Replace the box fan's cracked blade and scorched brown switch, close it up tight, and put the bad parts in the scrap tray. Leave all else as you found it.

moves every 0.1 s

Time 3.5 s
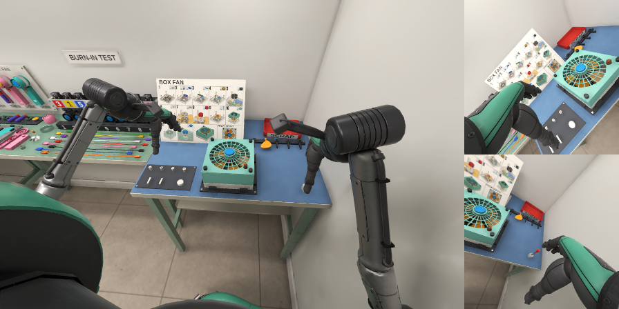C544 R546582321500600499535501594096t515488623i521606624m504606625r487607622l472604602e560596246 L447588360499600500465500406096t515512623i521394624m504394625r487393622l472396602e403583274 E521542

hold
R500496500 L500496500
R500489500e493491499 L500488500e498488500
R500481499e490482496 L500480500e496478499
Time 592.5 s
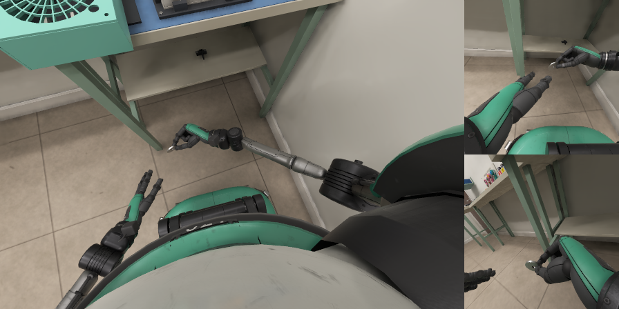C574 R463655297427554458445490583000t515540624i517554625m507546562r490543555l478542550e574591260 L457653251562576518549480415049t569412586i535354593m506343598r477352594l451377583e419560159 E485559

R537482511514506492500t503516494i503484493e545483503
R537482511514505492500t503517493i502482492e543479507
R537483511513505492500t503518492i501482491e539475511
R537483512513506492500t504518492i498482491e536471515
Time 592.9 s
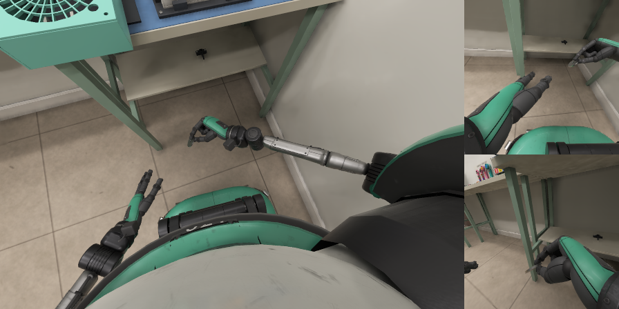C574 R480648303432569477450479584000t512543623i522552625m507546562r490543555l478542550e593581263 L457653251562576518549480415049t569412586i535354593m506343598r477352594l451377583e419560159 E485559

R537483512514506492500t508517494
R537485510514506491500t512518493i503484493
R536484511514506491500
R537484511513506491500
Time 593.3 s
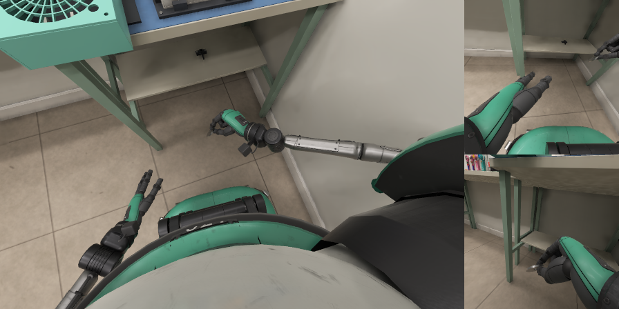C574 R496642309440580499455467583000t511541623i517553625m507545562r490543555l478542550e606569267 L457653251562576518549480415049t569412586i535354593m506343598r477352594l451377583e419560159 E485559

R537485511514506492500
R537485511514506492500
R537485511514506491500
R537486511514506491500t512519492
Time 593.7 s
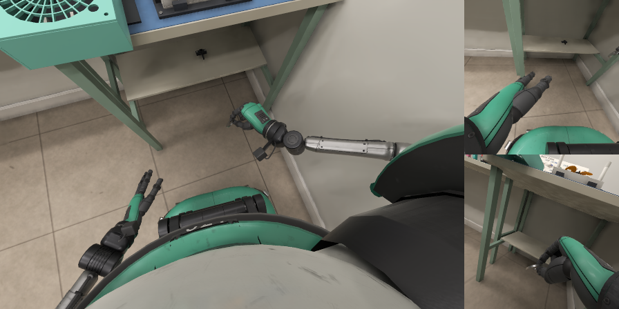C574 R513635315452585522457456579000t511541623i517553625m507545562r490543555l478542550e615559265 L457653251562576518549480415049t569412586i535354593m506343598r477352594l451377583e419560159 E485559

R536486511514506491500
R535486511513506492500
R500500500500500500500
hold
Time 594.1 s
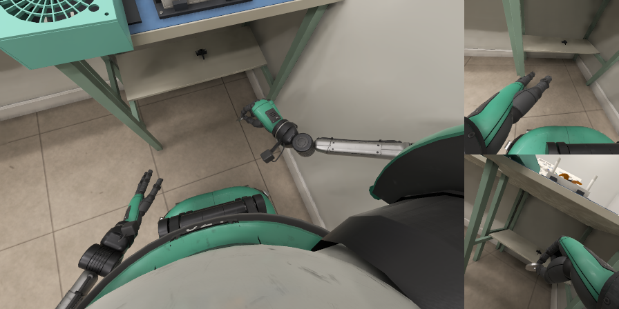C574 R520633317457585531458451576000t513541624i517553625m507546562r490543555l478542550e617555264 L457653251562576518549480415049t569412586i535354593m506343598r477352594l451377583e419560159 E485559

R500499500
hold
hold
Rt511517493i502486494
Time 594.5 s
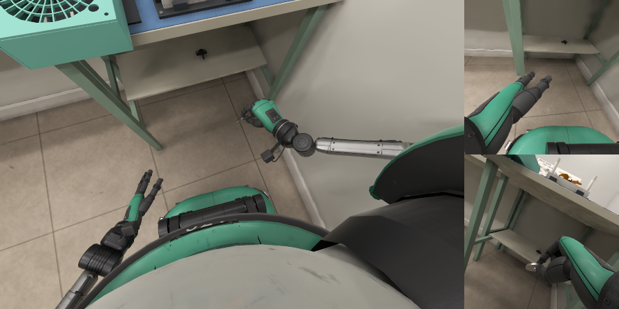C574 R520633317457585531458451576000t513541624i517553625m507546562r490543555l478542550e618555265 L457653251562576518549480415049t569412586i535354593m506343598r477352594l451377583e419560159 E485559

R500500500t507508498i500493498e500504493
Re500510483
R499500498t505508498e500513476
Rt502508497i501491496e498515473
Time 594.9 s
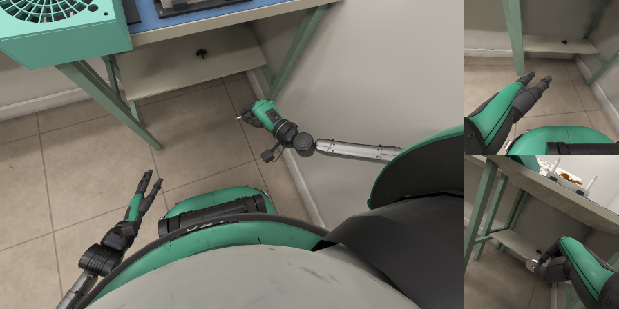C574 R520633317457585531458451576000t518540624i516555626m507545562r490543555l478542550e618558258 L457653251562576518549480415049t569412586i535354593m506343598r477352594l451377583e419560159 E485559

Re496516470
Re494517468
R499500500e491518467
R499500500e489517468
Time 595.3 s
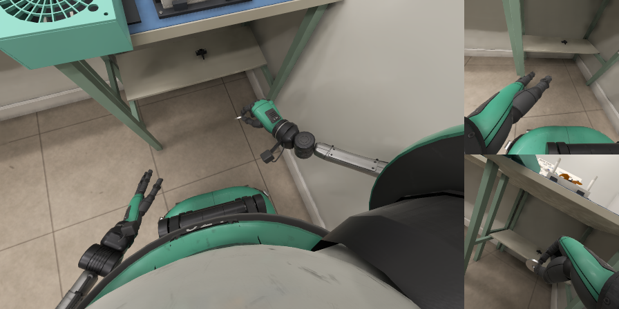C574 R520633317458585531458451577000t518540624i516554625m507546562r490543555l478542550e615565245 L457653251562576518549480415049t569412586i535354593m506343598r477352594l451377583e419560159 E485559

Rt500508497e488515471
R500500499e488513476
Re490510480
Re491508485
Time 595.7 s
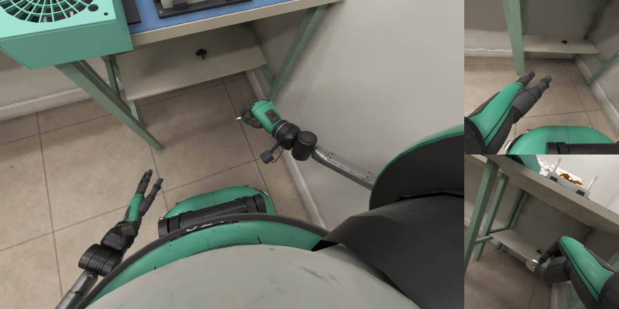C574 R520633317458585531458451577000t517540624i516554625m507546562r490543555l478542550e610570235 L457653251562576518549480415049t569412586i535354593m506343598r477352594l451377583e419560159 E485559

Re492507488
R500500500500499500500e493506490
Re493505491
hold
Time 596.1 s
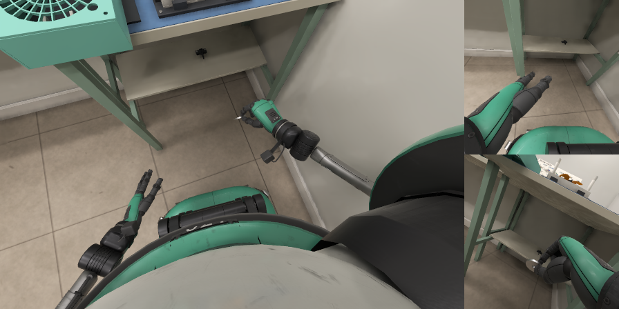C574 R520633317457585531458451576000t517540624i516554625m507546562r490543555l478542550e607573230 L457653251562576518549480415049t569412586i535354593m506343598r477352594l451377583e419560159 E485559

Re496502495
hold
Rt499508498
hold
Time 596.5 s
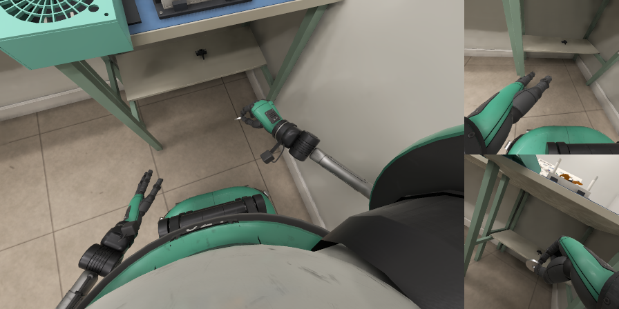C574 R520633317457585531458451576000t517540624i516554625m507546562r490543555l478542550e606574229 L457653251562576518549480415049t569412586i535354593m506343598r477352594l451377583e419560159 E485559

hold
L500499500
R499495500 L500496500
R500490500e504490504 L500492501e502494498
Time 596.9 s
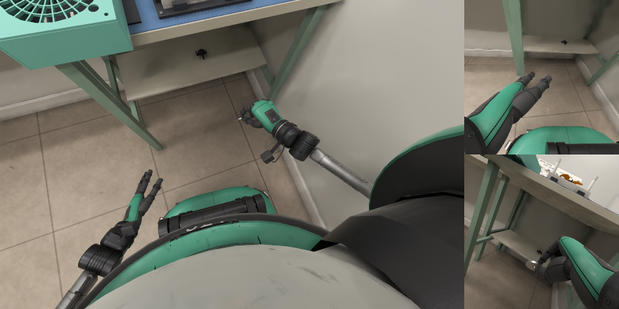C574 R520632317457585531458451576000t516540624i516554625m507546562r490543555l478542550e607573229 L457653252562576518549480415049t569412586i535354593m506343598r477352594l451377583e419560159 E485559

R500486501e504483506 L500487501501500500500e504490497
R500481501501500501500e503479506 L500482501e503486497
R501480500e504477506 L500480500e502484497
R500476500e506474507 L500477500e502481496
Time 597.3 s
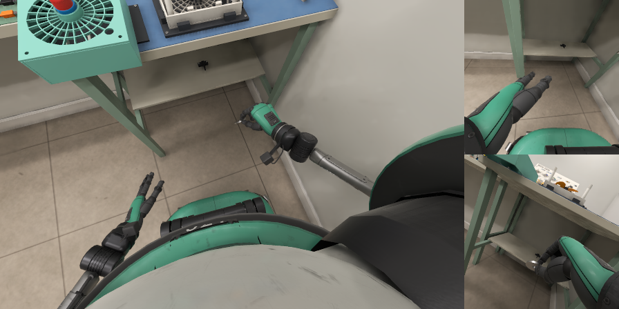C572 R519634322457584532458450576000t516540624i516554625m507546562r490543555l478542550e608574236 L456654256562576519549481415049t569412586i535354593m506343598r477352594l451377583e419563161 E485559

R500472500e508470510 L500473500e502479495
R501474500e507471509 L500474500e501479495
R501478500e504474506 L500478500e501481497
R500480500e502476504 L500480500e501482498
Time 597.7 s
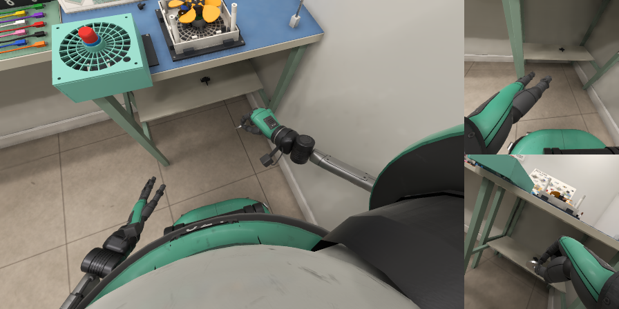C569 R517635327456584531458450576000t516540624i516554625m507546562r490543555l478542550e609574245 L455656261562576519550481415049t569412586i535354593m506343598r477352594l451377583e419567164 E485559

R500479500e502476504 L500479500e501482498
R500478500e503475505 L500479500e501482497
R501480500e502476505 L500480499e501482498
R500479500e502476505 L500479499e501482498
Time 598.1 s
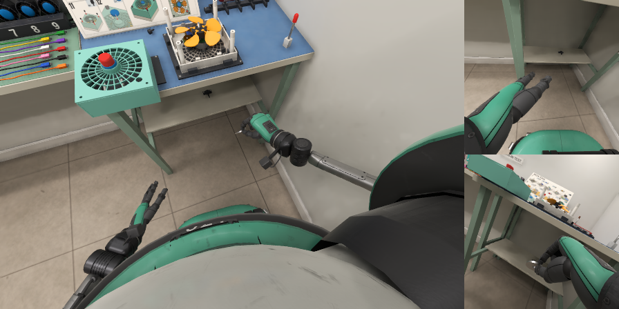C566 R516637331456584531457450575000t516540624i516554625m507546562r490543555l478542550e609575251 L454658265562576519550481415049t569412586i535354593m506343598r477352594l451377583e418570167 E485559

R500480500e501477504 L500480500e501482498
R501480500e502476505 L501479500e501482498
R501480500e502476505 L501479500e501482498
R500480500e501477504 L500481499e501482498
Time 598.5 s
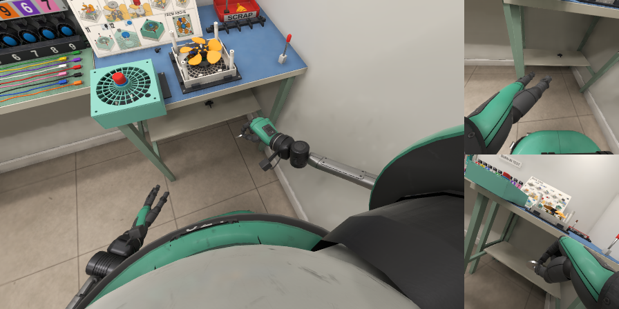C564 R515638335456584531457450575000t516540624i516554625m507546562r490543555l478542550e608575257 L453659269562576519550481415049t569412586i535354593m506343598r477352594l451377583e418572170 E485559

R500480500e501477504 L500480499e501482498
R500480500500501500500e501477504 L500480500e501482498
R500480500e501476504 L500480500e501482498
R500479500e501476504 L500479500e501481499
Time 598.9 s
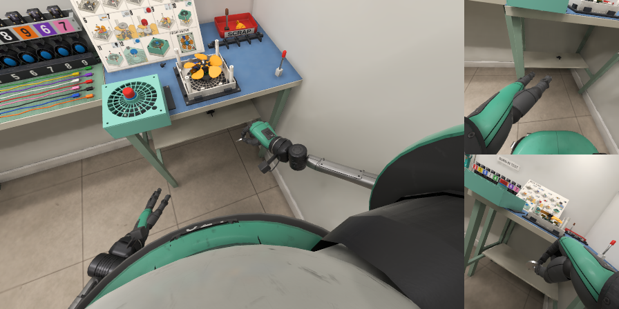C562 R514640338456584531458450576000t516540624i516554625m507546562r490543555l478542550e608575262 L452660272562576519550481415049t569412586i535354593m506343598r477352594l451377583e418574172 E485559

R501479500e501476503 L500479500e501481498
R501480500e501477503 L500480499e502482499
R500481499e500478503 L500481499e502482499
R500481500e500477503 L500481500e501482499
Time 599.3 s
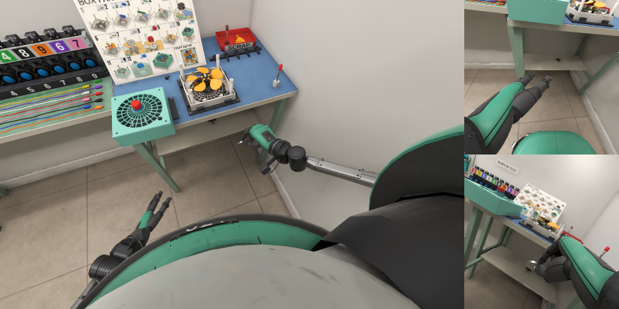C561 R513641341456584531458450576000t516540624i516554625m507546562r490543555l478542550e607574266 L451661274562576519550481416049t569412586i535354593m506343598r477352594l451377583e418576174 E485559

R500481500e500477503 L500481500e501482500
R500480500e500476503 L500480500e502481499
R501480500499500499500e500476503 L500479499499500500500e502480499
R500481500t499508497e499477503 L500480499e502481499
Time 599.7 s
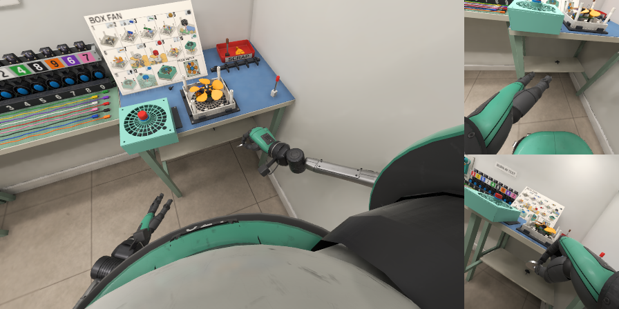C560 R513642343457585531457451576000t516540624i516554625m507546562r490543555l478542550e607574269 L451662276562576519550481416049t569412586i535354593m506343598r477352594l451377583e418577176 E485559

R500485499e498480501 L500485500e503483501
R500490499e498485501 L500490500e503487501
R500494500e499490503 L500494500e502493500
Re501496503 Le502499499
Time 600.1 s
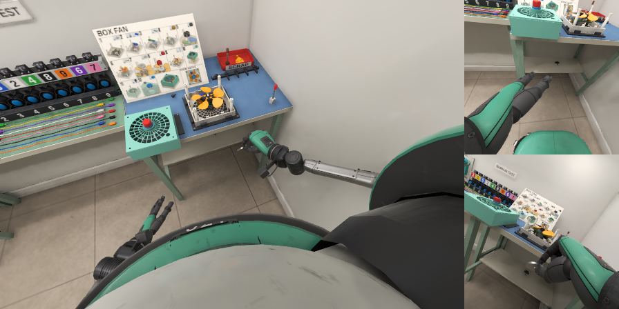C559 R512645344457585531457451576000t514540624i516554625m507546562r490543555l478542550e606575271 L450665277562577519550480416049t569412586i535354593m506343598r477352594l451377583e418579177 E485559

hold
hold
hold
hold
Lt500501501i499501501l500499498
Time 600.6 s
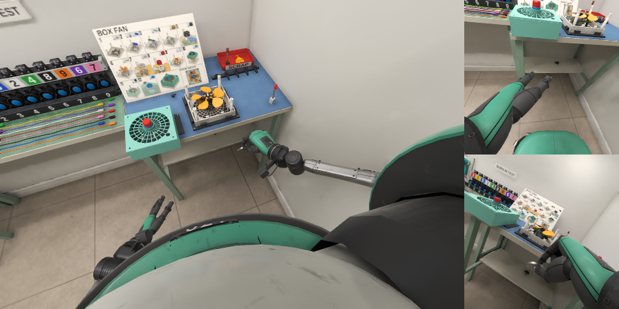C559 R512644344457585530457451576000t514540624i516554625m507546562r490543555l478542550e606574272 L450665277562577519550480416049t569412586i535354593m506343598r477352594l451377583e419579177 E485559

Lt506514508i494507509m499515515r500504505
Lt500544527i488520520m498561529r503533524l503513512
Lt474574536i486530524m499599504r509583518l515552520
Lt448580526i489527518m502590460r512598476l526578494
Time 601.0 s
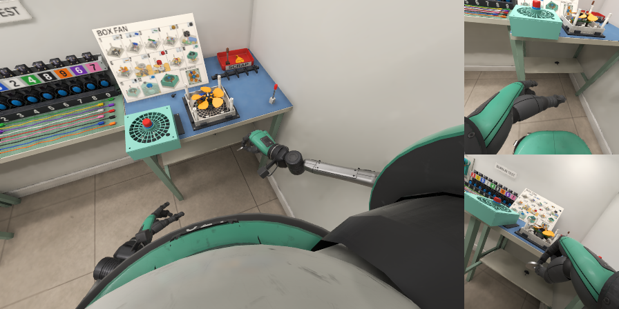C559 R512644344457585531457451576000t514540624i516554625m507546562r490543555l478542550e606574272 L450665277562577519550480416050t559470621i521379617m504430617r484418620l460415605e419579177 E485559

Lt453555510i493516508m503548451r509566448l523564463
L500499500t467526499i496511505r504522456l518525460
Lt486511497m500501492l505502479
Lm500500497r500500495l500500494
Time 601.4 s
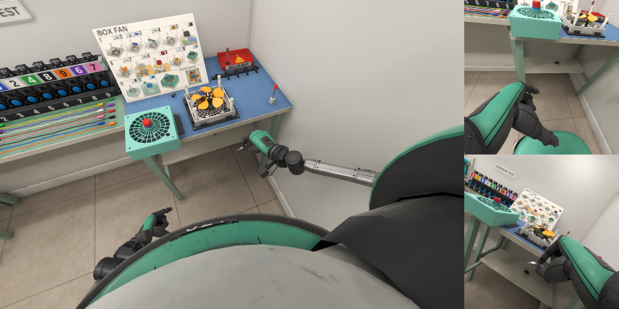C559 R512644344457585531457451576000t514540624i516554625m507546562r490543555l478542550e606574272 L450664277562577519550480416070t516510624i515393623m506456576r490460567l479461562e419579177 E485559

Ll500500497
R502499499501501500500 L499496501500502501500t500492501i500505501l500500498
R507497497504504500500 L497488503501506504500t500485502i500510502
R513495495507507500500 L495480506502511508500t500485498i500512501
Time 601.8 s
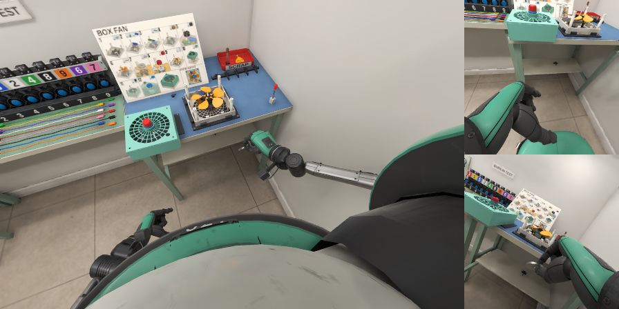C559 R514644343458584535460448576000t514540624i516554625m507546562r490543555l478542550e607574270 L449661278559579516546483413055t515500625i515405627m506457575r490460566l478461560e417578177 E485559

R517494494509510500500 L494473508503515511500t500488491i500508499
R519493493510511500500t502510496i502490496 L493468510503517513500t500488485
R520493493510511499500t502512496i502488496 L492467510503518513500t501491486i500506490
R520493493511511499500t502514495i503486495 L492467510503518513500i500511482
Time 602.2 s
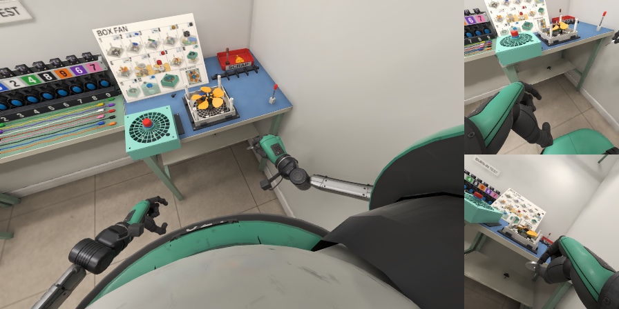C559 R523640341466578553472438573000t515540624i516554625m507546562r490543555l478542550e609574263 L446648282546589506524494403034t516486609i515416620m506457574r490460566l478461560e405572181 E485559

R519494493511512500500t502516494i503484494 L492467510503518513500t500498498i500508492
R519493493511512500500t502518493i503482492 L493468510503518513500t500494498i500502504m500500498r500499498l500500499
R520493493510512499500t502519492i502481491 L493468510503519513500t500500499i501501496m500500499r500499500l501500500
R520494493510512499500 L493468509503519514500t500499500i501503496
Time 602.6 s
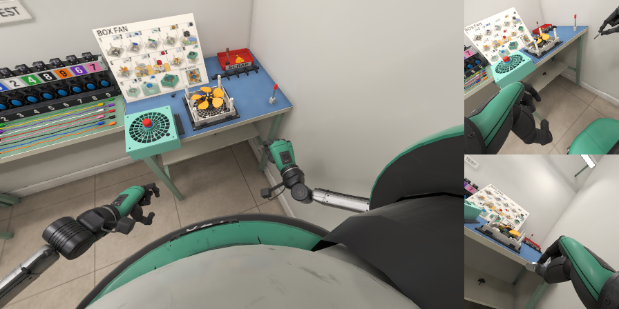C559 R532637339478568570484427566000t514541624i516554625m507545562r490543555l478542550e610574258 L441635286528596500497500400028t516482607i516422613m506457573r490459566l479461559e391562190 E485559

R519494494511511500500 L493468509503518513500t500495499i501507494m500500498r500500498l500500498
R517494494510510500500 L493468509503517513500t500501500i500499497m500500501r500501500l500501500
R514495495508509499500 L493469509503517513500l500500501
R510497497505507500500t503517493i503483493e497503498 L493472508502516512500
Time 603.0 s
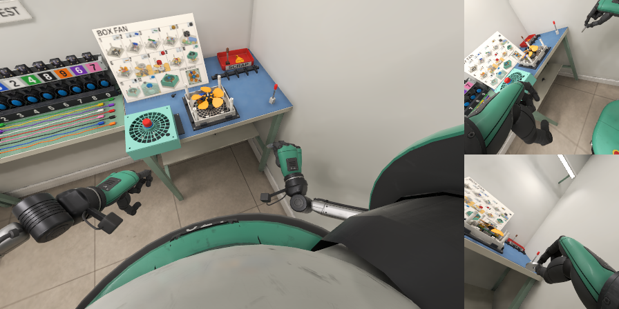C559 R539634337488558580492419558000t514541624i516554625m507546562r490543555l478542550e609576253 L438621290508600499472502404028t516483607i516422608m506457574r490460566l479461560e381550200 E485559

R505499499503503500500t503511496i502489496 L494477506502513509500i500499499
Rt502508497i501492497 L497484504501509506500
L499493502501505503500
hold
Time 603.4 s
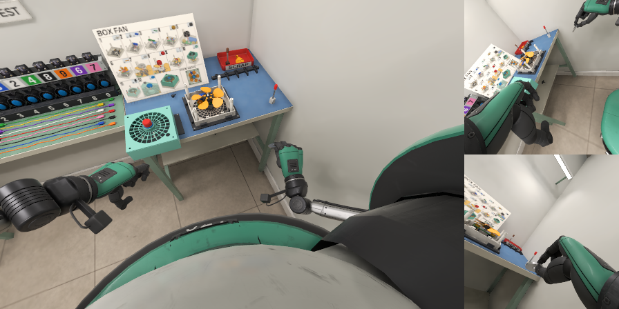C559 R540634337489557582493418556000t515540624i516554625m507546562r490543555l478542550e608576254 L436616291500600500461500408029t516484607i516422608m506457574r490460566l479461560e378544204 E485559

L500500500500500500500
hold
hold
Re499502494
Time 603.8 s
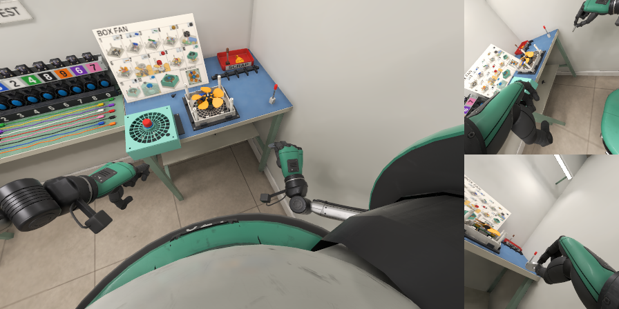C559 R540634337489557582493418556000t515540624i516554625m507546562r490543555l478542550e608576254 L436616291500600500461500408029t516484607i516422608m506457574r490460566l479461560e378544204 E485559

R499499500e495506481
Re490510469
Re485512464
R500500499e481512463
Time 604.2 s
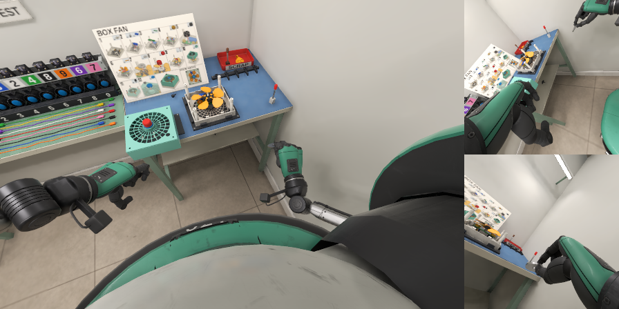C559 R540634337490557581493418557000t515540624i516554625m507546562r490543555l478542550e604580243 L436616291500600500461500408029t516484607i516422608m506457574r490460566l479461560e378544204 E485559

Re478511464
Re475511466
R500500499500499501500e473510469
Re472509472
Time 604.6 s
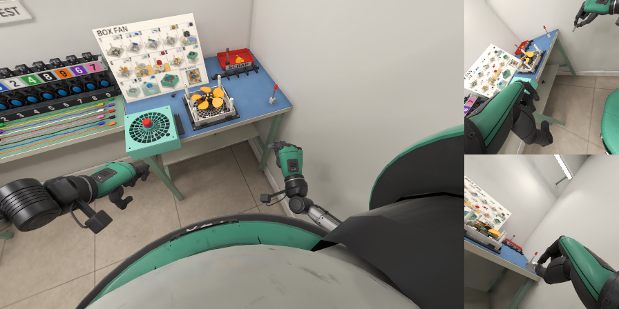C559 R540634337489557581493418557000t515540624i516554625m507546562r490543555l478542550e594585228 L436616291500600500461500408029t516484607i516422608m506457574r490460566l479461560e378544204 E485559

Re470508475
Re470507479
Re479504487
hold
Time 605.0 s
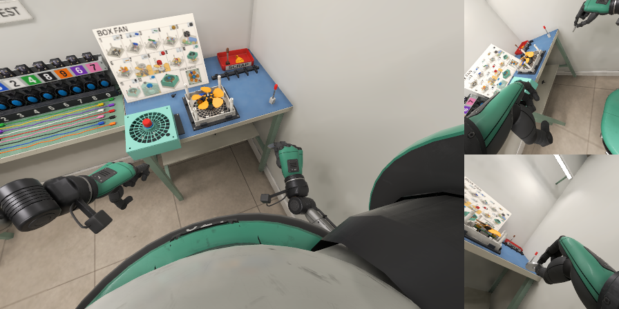C559 R540634337489557581493418557000t515540624i516554625m507546562r490543555l478542550e583588219 L436616291500600500461500408029t516484607i516422608m506457574r490460566l479461560e378544204 E485559

hold
hold
B501500500
B506500500
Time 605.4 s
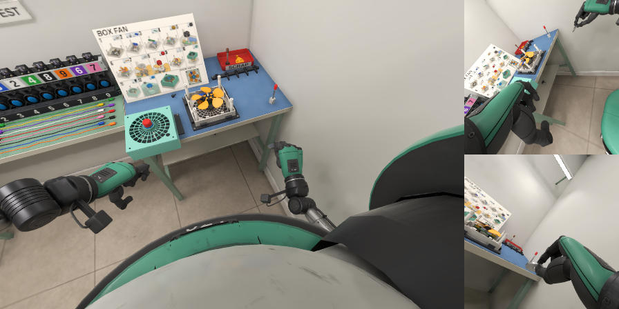C559 R540634337489557581493418557000t515540624i516554625m507546562r490543555l478542550e582588219 L436616292500600500461500408029t516484607i516422608m506457574r490460566l479461560e378544204 E485559

B512500500
B519500500
R499501503 B524500500
B530499500
